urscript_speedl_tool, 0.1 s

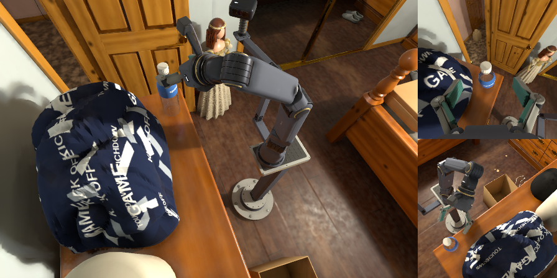R -81 398 433, -59 55 60, 71 -1 70, 96. Camera 1920, 1 87 49, 100 -1 0

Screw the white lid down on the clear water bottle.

speedl(in_tool([-0.044, 0.038, -0.091, 0.53, -0.20, -0.40]), a=5)
rq_move(1)
